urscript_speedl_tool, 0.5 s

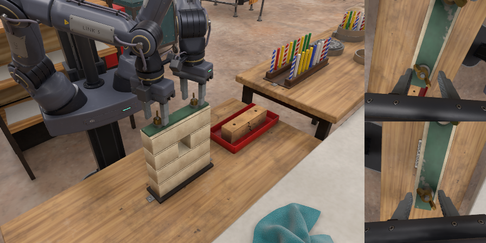R -93 431 604, 0 100 1, 83 0 -55, 50. L 12 430 697, -1 100 1, -81 -1 59, 50. Base. Camera 734, -3 60 80, 100 5 0

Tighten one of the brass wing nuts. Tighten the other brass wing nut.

speedl(in_tool([0.000, 0.005, 0.003, 0.01, 0.00, -0.09]), a=5) # right
rq_move(242) # right
speedl(in_tool([0.003, -0.006, 0.002, 0.01, 0.00, -0.23]), a=5) # left
rq_move(140) # left
set_base([0.000, 0.000, 0.000])
